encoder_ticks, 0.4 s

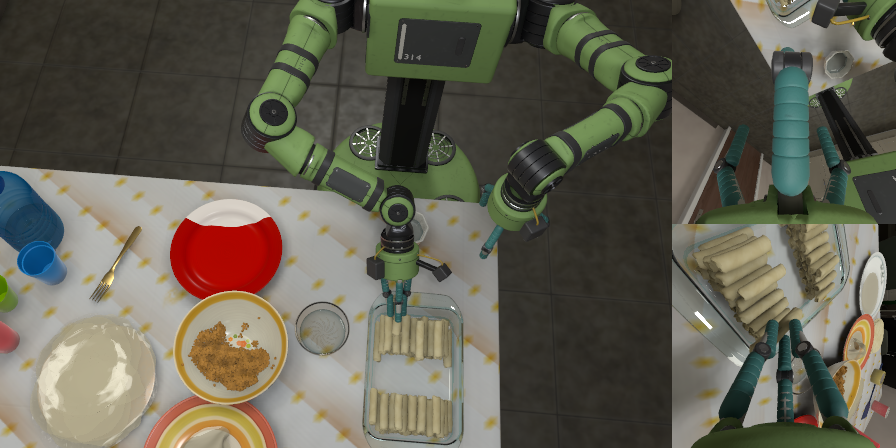R joints 92 22 -109 96 -135 60 -5, 616 -32 110, 67 10 -74, 73 11 68, 16. L joints 118 27 -100 79 114 -98 52, 513 125 313, 0 0 -100, 0 -100 0, 102. Torso joints 658. Camera 984 -120 1346, -41 -4 -91, -9 100 0
3098,2296,805,3138,511,2729,1988,16,3389,2351,912,2946,3343,935,2637,102,658

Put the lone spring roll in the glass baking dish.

3088,2263,810,3099,513,2724,1983,15,3390,2351,912,2945,3343,935,2636,102,658
